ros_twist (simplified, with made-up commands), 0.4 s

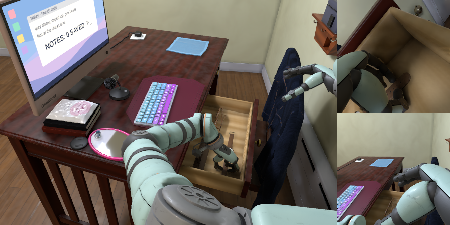R 500 25 392, 24 77 -59, 97 -23 9, 81, tips 13 -10 103, 18 89 104, 3 90 105. L 559 113 -4, 0 0 -100, 19 98 0, 6, tips 15 -25 90, 16 -51 90, 5 -37 59. Camera -53 237 718, 78 10 -62, 13 -99 1

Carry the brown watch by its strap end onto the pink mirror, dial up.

right_twist: {linear: {x: 0.000, y: 0.000, z: 0.000}, angular: {x: 0.00, y: 0.00, z: 0.00}}
right_gripper: {position: 0.081}
right_thumb: {thumb_x: 0.000, thumb_y: 0.000, thumb_z: 0.000}
right_index: {index_x: 0.000, index_y: 0.000, index_z: 0.000}
right_middle: {middle_x: 0.000, middle_y: 0.000, middle_z: 0.000}
left_twist: {linear: {x: -0.001, y: 0.001, z: 0.026}, angular: {x: 0.03, y: 0.11, z: 0.00}}
left_gripper: {position: 0.000}
left_thumb: {thumb_x: 0.000, thumb_y: 0.000, thumb_z: 0.000}
left_index: {index_x: 0.000, index_y: 0.000, index_z: 0.000}
left_middle: {middle_x: 0.000, middle_y: 0.000, middle_z: -0.006}
